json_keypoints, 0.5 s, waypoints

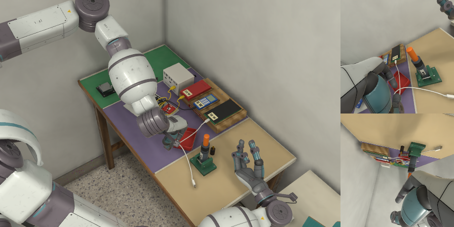R 747 -357 253, 32 64 69, -17 76 -63, 12, tips 21 35 153, 23 81 155, 9 55 93. L 600 -134 143, -1 6 -100, -95 -32 -1, 7, tips 24 -38 133, 26 -77 135, 8 -54 93. Base. Camera 87 -815 1234, 40 55 -74, 82 -58 1
{"right": {"points": [708.4, -434.6, 170.0, 750.0, -369.6, 263.2, 744.5, -345.0, 243.0], "thumb": [21.2, 35.1, 152.9], "index": [23.0, 81.3, 154.5], "middle": [9.0, 54.5, 92.6]}, "left": {"points": [601.7, -141.1, 263.1, 587.1, -138.0, 143.3, 612.9, -129.3, 143.4], "thumb": [24.1, -38.3, 133.4], "index": [26.3, -77.5, 135.2], "middle": [8.4, -54.3, 92.9]}, "base": [0.0, 0.0, 0.000]}

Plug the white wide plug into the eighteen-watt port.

{"right": {"points": [708.6, -434.3, 170.2, 750.3, -369.2, 263.5, 744.7, -344.6, 243.1], "thumb": [21.3, 35.0, 152.9], "index": [22.9, 81.9, 154.6], "middle": [8.9, 54.5, 92.3]}, "left": {"points": [573.3, -209.4, 244.0, 563.9, -205.4, 123.7, 590.9, -206.7, 124.6], "thumb": [23.6, -38.2, 133.0], "index": [25.8, -77.3, 135.3], "middle": [8.3, -54.6, 92.6]}, "base": [0.1, 0.0, 0.000]}
